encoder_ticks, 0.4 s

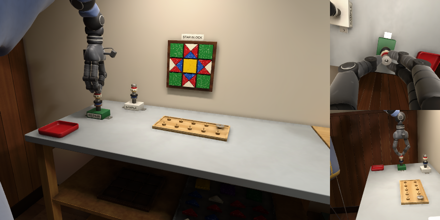R joints 136 -16 -122 91 -41 43 -5, 625 335 127, -1 0 -100, -88 -48 1, 10, tips 0 -17 175, 15 16 177, -15 15 177. Torso joints 463. Camera 105 -457 331, 74 60 -31, 64 -77 3
3591,1862,658,3085,1585,2537,1995,10,0,-17,175,15,16,177,-15,15,177,463

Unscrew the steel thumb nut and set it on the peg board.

3588,1862,662,3085,1578,2535,1544,0,0,4,166,15,1,171,-15,1,171,464
